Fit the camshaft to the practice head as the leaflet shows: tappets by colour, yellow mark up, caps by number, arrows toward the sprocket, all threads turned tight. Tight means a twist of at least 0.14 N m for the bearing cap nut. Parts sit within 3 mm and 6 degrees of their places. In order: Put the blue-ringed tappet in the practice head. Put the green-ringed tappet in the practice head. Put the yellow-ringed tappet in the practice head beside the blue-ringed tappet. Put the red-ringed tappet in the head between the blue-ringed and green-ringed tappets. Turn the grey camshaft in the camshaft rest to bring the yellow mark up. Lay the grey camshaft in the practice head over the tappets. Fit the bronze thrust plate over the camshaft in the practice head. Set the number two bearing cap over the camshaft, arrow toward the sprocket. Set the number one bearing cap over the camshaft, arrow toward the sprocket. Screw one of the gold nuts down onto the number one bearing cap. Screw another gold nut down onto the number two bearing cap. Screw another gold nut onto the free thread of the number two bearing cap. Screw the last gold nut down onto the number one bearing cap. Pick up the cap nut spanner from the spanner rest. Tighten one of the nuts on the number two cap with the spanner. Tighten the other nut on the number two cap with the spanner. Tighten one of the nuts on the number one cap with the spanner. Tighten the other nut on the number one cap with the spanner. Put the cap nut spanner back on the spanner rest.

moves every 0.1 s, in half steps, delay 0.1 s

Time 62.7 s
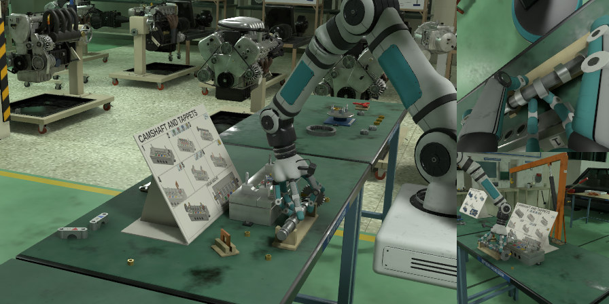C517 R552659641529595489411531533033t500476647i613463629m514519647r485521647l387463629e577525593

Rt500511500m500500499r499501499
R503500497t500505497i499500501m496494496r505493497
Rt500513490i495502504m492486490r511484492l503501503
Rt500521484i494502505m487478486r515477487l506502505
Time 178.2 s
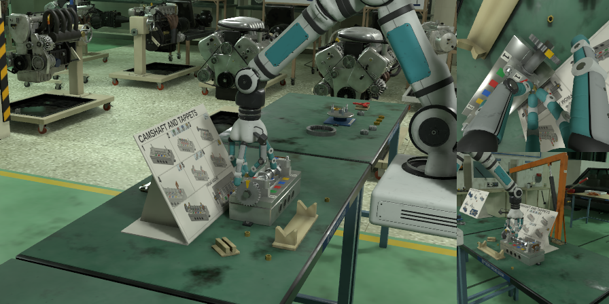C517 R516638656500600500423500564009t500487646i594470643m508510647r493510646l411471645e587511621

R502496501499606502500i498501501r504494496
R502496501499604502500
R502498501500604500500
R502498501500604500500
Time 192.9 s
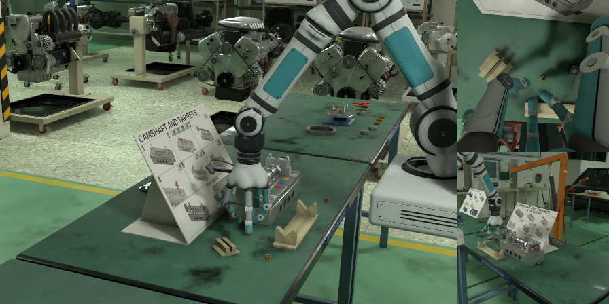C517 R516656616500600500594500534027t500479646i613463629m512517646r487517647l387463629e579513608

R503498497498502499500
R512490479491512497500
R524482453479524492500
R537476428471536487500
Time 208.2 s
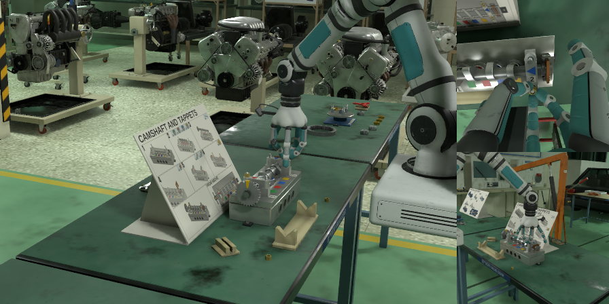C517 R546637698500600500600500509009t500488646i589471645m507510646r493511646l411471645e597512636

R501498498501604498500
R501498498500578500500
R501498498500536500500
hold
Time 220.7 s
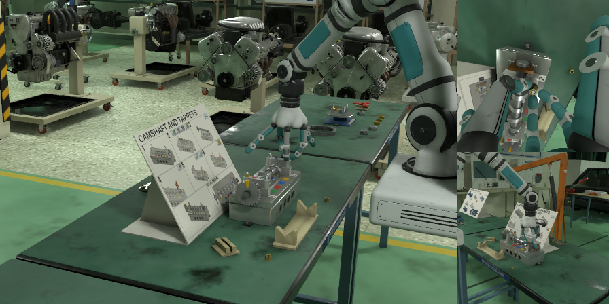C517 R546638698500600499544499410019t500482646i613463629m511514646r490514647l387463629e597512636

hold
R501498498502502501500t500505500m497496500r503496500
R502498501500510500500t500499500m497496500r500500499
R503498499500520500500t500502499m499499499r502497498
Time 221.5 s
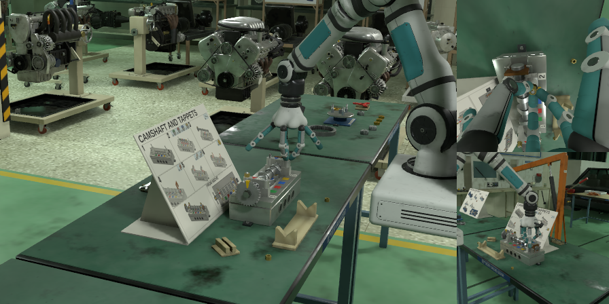C517 R546638698500600499510499400011t500487646i610464631m508510646r493511647l390464631e597512636

R503496499500604500500t500509496i494502505m494494496r505491495l506502505
R503496499500604500500t500509495i494502505l506502505
R503498499500604500500i494502504m494495496l506502504
R503498499500604500500i494502504l506502504
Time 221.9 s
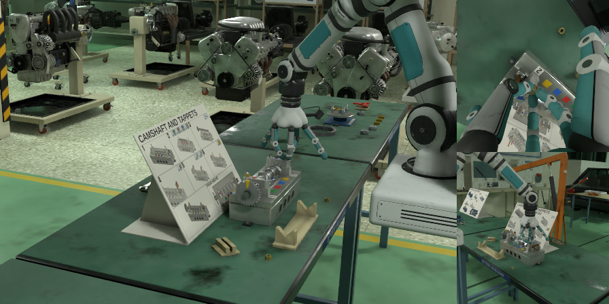C517 R546638698500600500438500422010t500488646i603466637m508510646r492511647l397466637e597512636

R501498498500604500500i494502504l506502504
R500498500500604500500t500508495i493502504r506491494l507502504
R502498501500604500500
R503496499500606500500
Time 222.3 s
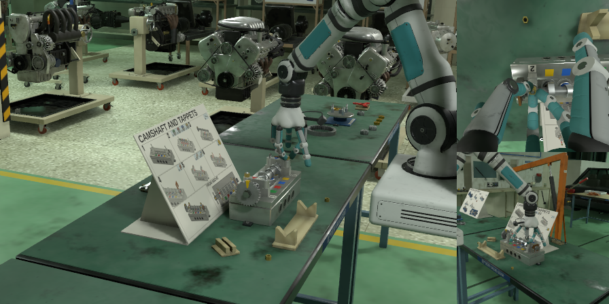C517 R546638698500600500401500488010t500488646i596469642m508510646r492511647l404469642e597512636

R503496499500606500500i497501501l503501501
R503498499498604499500
R503496499498604499500i497501501l503501501
R503496499500604500500
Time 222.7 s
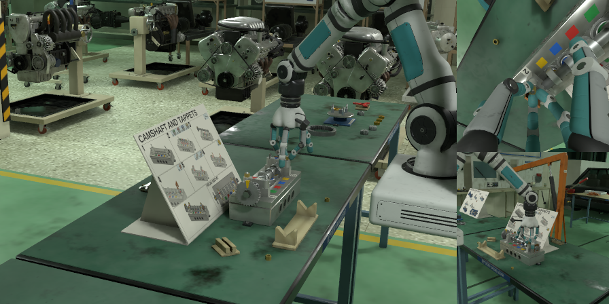C517 R546638698500600500421500561010t500488646i591470644m508510646r493511647l409470644e597512636

R503496499500604500500
R503496499500604500500
R503496499500606500500
R501496498500606500500
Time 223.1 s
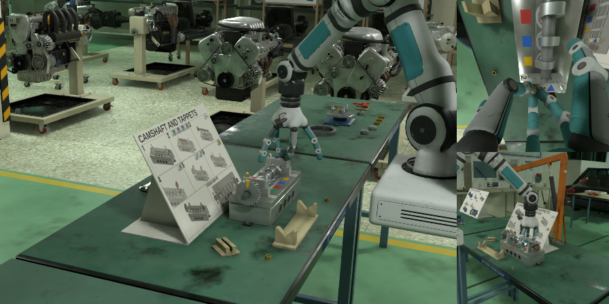C517 R546638698500600499486501599010t500488646i589471645m508510646r493511647l411471645e597512636

R501496498500604500500
R501496498500604500500
R501496498502604501500
R503496499502604501500
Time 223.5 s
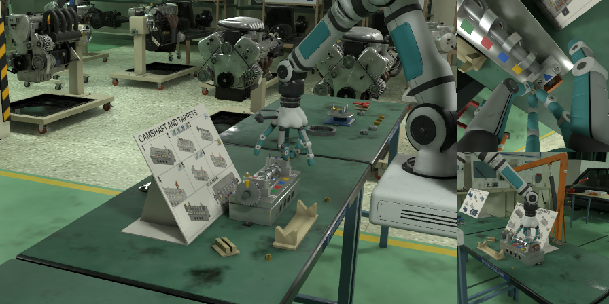C517 R546638698500600499560500580010t500488646i589471645m508510646r493511647l411471645e597512636

R501496498500604500500m493495496
R501496498500604500500
R501496498500604500500
R501496498500606500500
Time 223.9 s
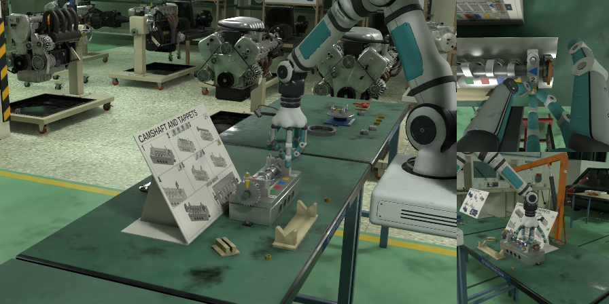C517 R546638698500600500599500516010t500488646i589471645m508511646r493511647l411471645e597512636

R503496499500606500500
R503496499500592500500
R501496498500552500500
hold
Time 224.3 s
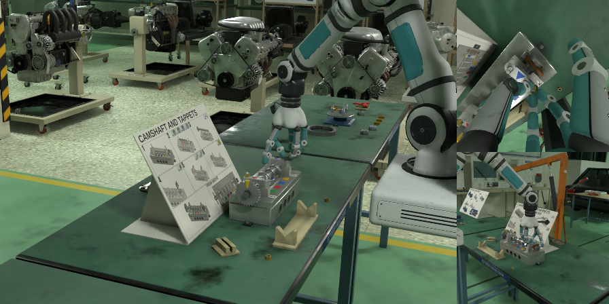C517 R547638698500600500583500445010t500487646i589471645m507511646r493511647l411471645e597512636

R501496498500502500500
hold
hold
R503496499502498501500t500505497m495496497r503494497
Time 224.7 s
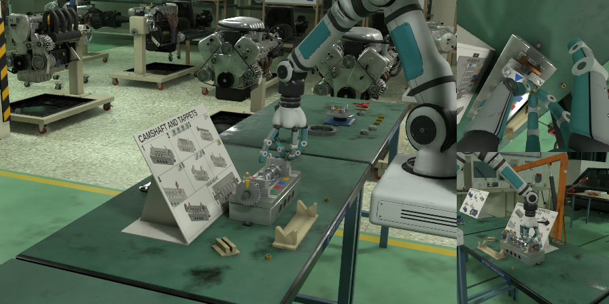C517 R546638698500600499579499438010t500487646i589471645m508511646r493511647l411471645e597512636

R503496499502494501500t500501499m499499499r501499499
R500496500500482500500t500499500m500501500r500501500
R500498500500464500500m501501500r500501500
R501498498500436500500t500499500r500501500
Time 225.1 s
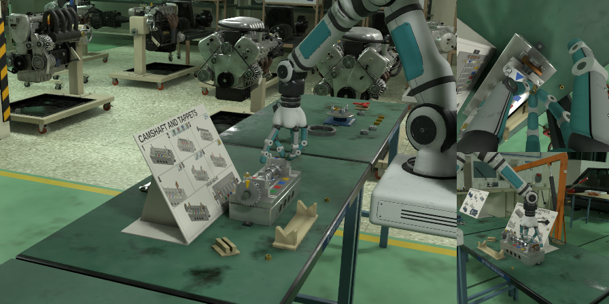C517 R546638698500600500584500446013t500486646i589471645m508512647r492512647l411471645e597512636

R503498499499410502500m501501500r500500499
R503498499499398502500t500497500m501502500r499502500
R503500499500396500500t500498500r498502500
R503500499500396500500i508498496m501501500r498502500l492498496
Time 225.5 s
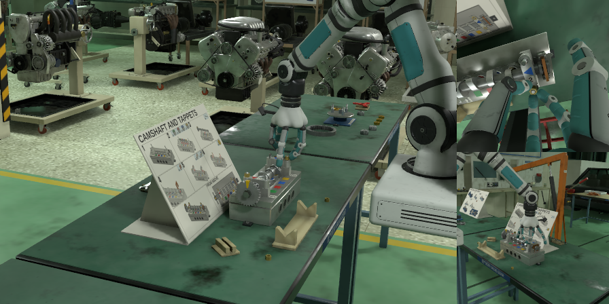C517 R546638698500600500600500509016t500484646i589471645m509513646r491513647l411471645e597512636

R502498501500396500500i513496492l487496493
R502498501500396500500t500499500i513496492l487496492
R503498499500396500500i512496492l487496491
R503498499500398500500i509497494l489497492
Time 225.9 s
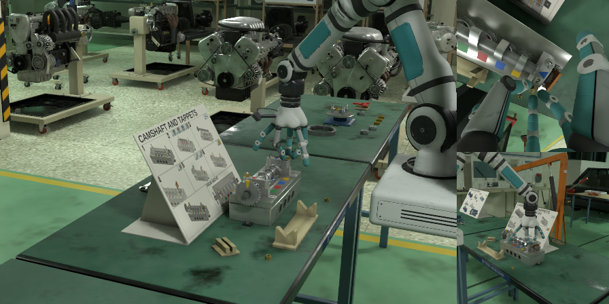C517 R546638698500600500565500576018t500483646i601467638m510514647r490514647l399467638e597512636

R503498499500398500500i507498494l492497494
R501498498499396502500i506498495l495498496
R500498500499396502500
R502498501500396500500
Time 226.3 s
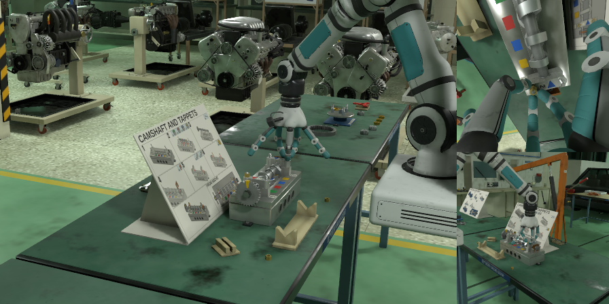C517 R546638698500600499494501600019t500483646i611464631m510514647r490514647l388463630e597512636

R503500499500396500500i501500499l499500499
R503500499500396500500
R503498499502396501500l498500498
R502498501502396501500
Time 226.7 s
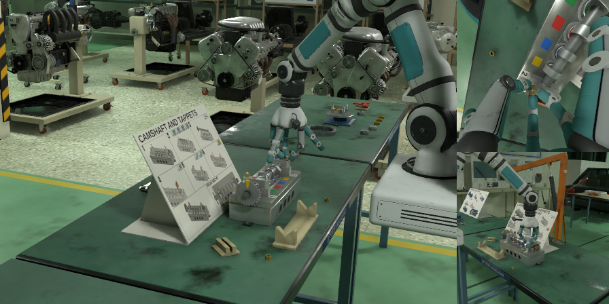C517 R546638698500600500426500567019t500482646i612464629m510514647r490514647l389464631e597512636

R500498500500396500500
R501498498500396500500l497499497
R503498499500396500500
R503498499500398500500
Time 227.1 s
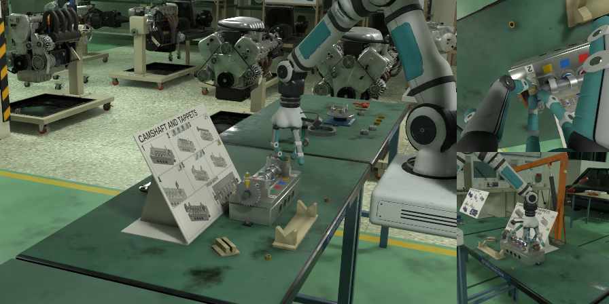C517 R546638698500600500400500496019t500482646i612464629m510514647r490514647l389464631e597512636

R502498501500398500500
R503498499500396500500
R503498499500396500500
R503498499500396500500
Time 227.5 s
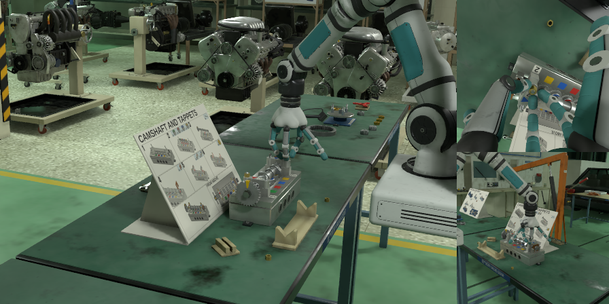C517 R546638698500600500431500428019t500483646i612464629m510514647r490514647l388464630e597512636

R500498500500396500500
R501498498499396502500
R503498499499396502500
R504498500502398501500
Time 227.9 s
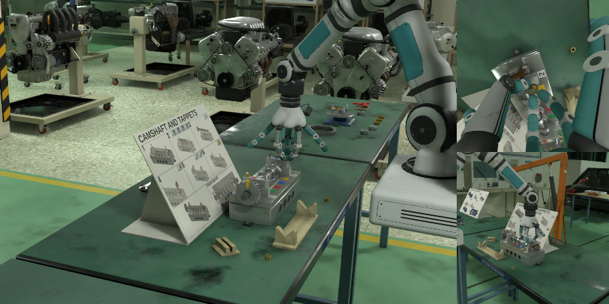C517 R546638698500600499501499400019t500482646i612464629m510514647r490514647l388464630e597512636

R502498501502424501500
R501498498500464500500
hold
hold
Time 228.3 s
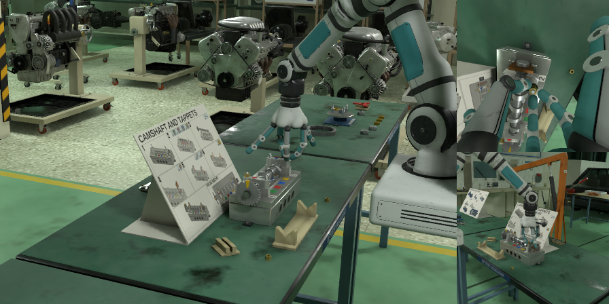C517 R546638698500600500544500410019t500482646i612464629m510514647r490514647l388464630e597512636

Rr500499500l499499499
Rt500503500m498497500r502496500
R502500501500502500500t500505500m497496500r503496500
Rm497496500r503495500
R502498501500504500500t500505500m497495500r504495500
R503498499499514502500t500501499m499498499r501498499
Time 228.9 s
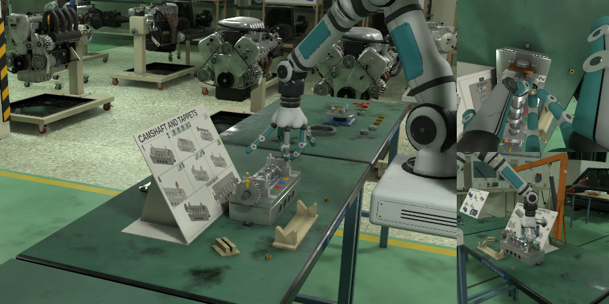C517 R546638698500600500543499410012t500486647i612464629m508511647r492511647l388463629e597512636

R503498499499528502500t500505497i498500502m497496497r503496497l501501501
R503500499500560500500t500508494i496501504m495493494r505494494l504502504
R502500501501588498500t500510494i494502505m494493494r505493494l507502506
R503498499500602500500i494502505
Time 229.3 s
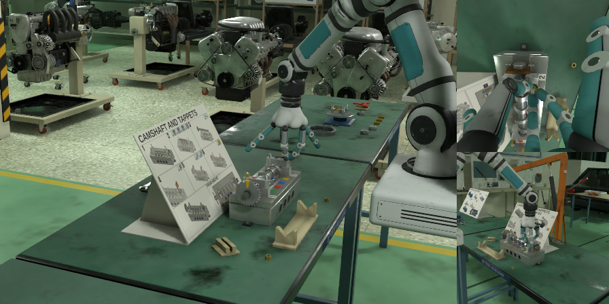C517 R546638698500600499520499402010t500487646i611464631m508510647r493510647l389464631e597512636

R503496499500604500500i494502505l506502505
R503496499500604500500i494502505m495494496l506502505
R501496498500604500500i494502504r504492495l506502505
R501496498500604500500i494502504l504501503
